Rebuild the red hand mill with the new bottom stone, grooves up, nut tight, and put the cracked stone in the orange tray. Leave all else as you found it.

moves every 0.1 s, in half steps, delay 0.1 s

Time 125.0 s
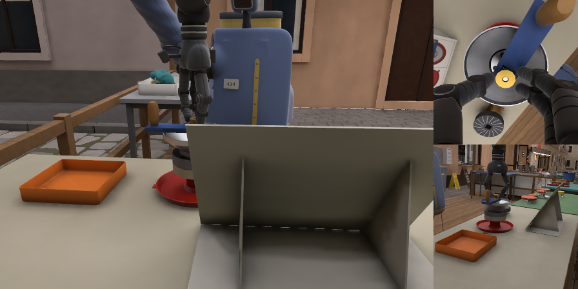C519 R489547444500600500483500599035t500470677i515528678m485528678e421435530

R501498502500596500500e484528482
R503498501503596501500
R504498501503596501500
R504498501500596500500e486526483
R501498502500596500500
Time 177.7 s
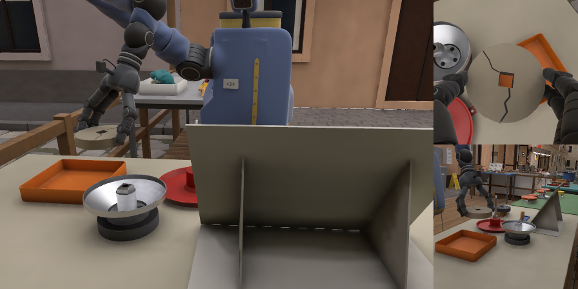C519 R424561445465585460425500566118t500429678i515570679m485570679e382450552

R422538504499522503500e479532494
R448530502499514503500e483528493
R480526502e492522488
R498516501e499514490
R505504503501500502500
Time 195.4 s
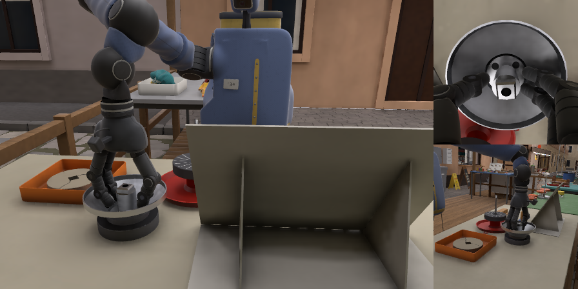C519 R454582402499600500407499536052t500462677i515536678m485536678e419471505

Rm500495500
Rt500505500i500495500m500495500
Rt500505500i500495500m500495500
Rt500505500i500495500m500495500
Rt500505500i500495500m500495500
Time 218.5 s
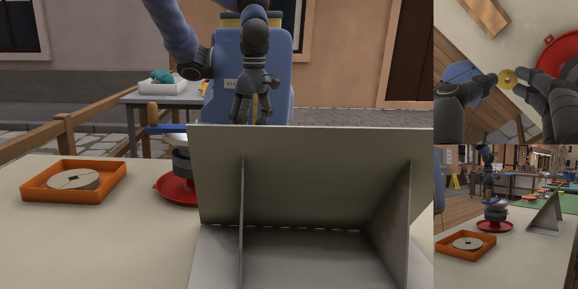C519 R526563470500600499423499436024t500476676i515524678m485523677e439433524

R435404460500488500500
R425414455501488502500
R417426451501488502500
R409440445501488502500
R404456442499490503500
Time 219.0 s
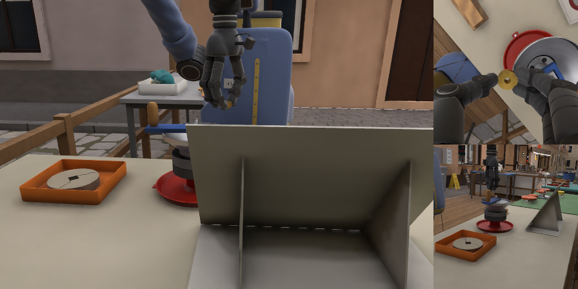C519 R502538456501600500431501427024t500476676i515524678m485523677e429422540

R414480447499492503500
R430504457499494503500
R456522472
R481526487e496512489
R496518499e501508491
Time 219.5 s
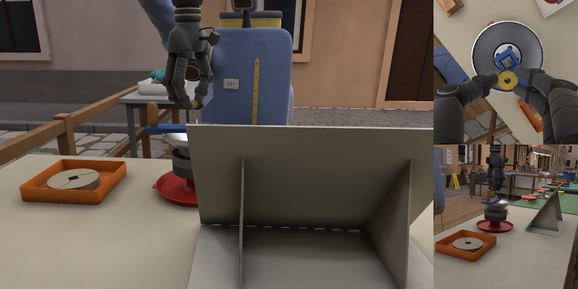C519 R486539446501600500435500424024t500477676i515524678m485523677e426424541

R503506503e500504494
hold
hold
R513502494500498500500
R523506486
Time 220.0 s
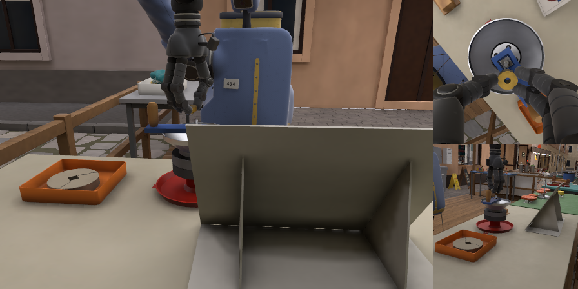C519 R486541446500600499435500424024t500477676i515524678m485523677e427424540

R522508489
R515508495
R508508499
R503508501
R503508501
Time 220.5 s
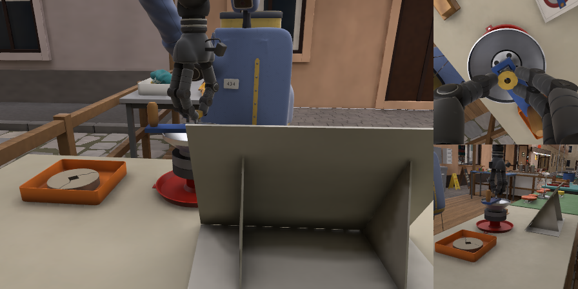C519 R489544444500600499435500424024t500477676i515524678m485523677e429426536

R503506503
R503504503
R503502501
hold
hold
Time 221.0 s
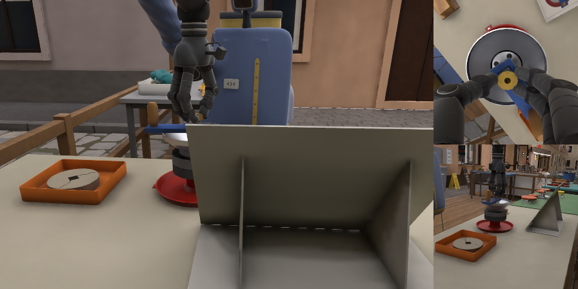C519 R489546444500600499435500424024t500476676i515523678m485522677e428426536

R503500501t500511496i500489496m500493498
R503504501t500512496i500488496
R503506501t500513496m500492498
R503506501500502500500i500488496
R500502500500506500500
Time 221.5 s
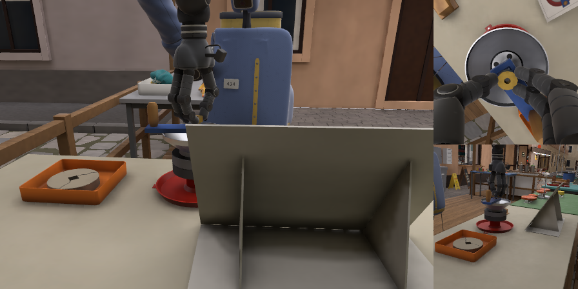C519 R489547444500600500435500424023t500477676i515523678m485522677e428427535

R499498498500514500500
R500500500500534500500
R500500500500556500500
R498500501500578500500e474534477
R500500500501592502500
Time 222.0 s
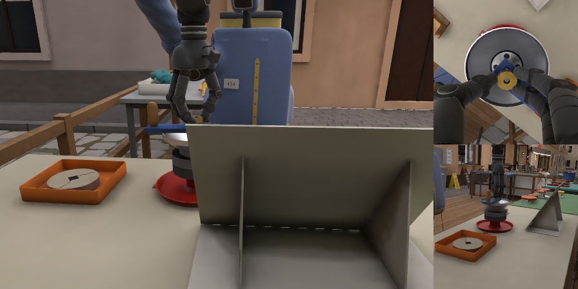C519 R489548444500600499414500449023t500476676i515522677m485521677e426430534

R498500501501598502500
R499500503500600500500
R499500503502600499500
R499500503502600499500e488530481
R499500503503598501500
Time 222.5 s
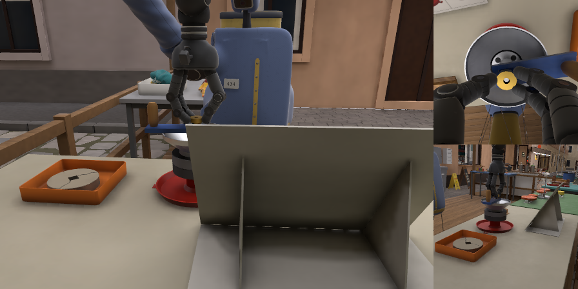C519 R489548443500600499412500547023t500475677i515521677m485521677e418439528

R499500504503598501500t500515494i500491497m500494498
R499500504501600502500
R499500504501600502500e489524485
R499498504502598499500
R501498504502598499500
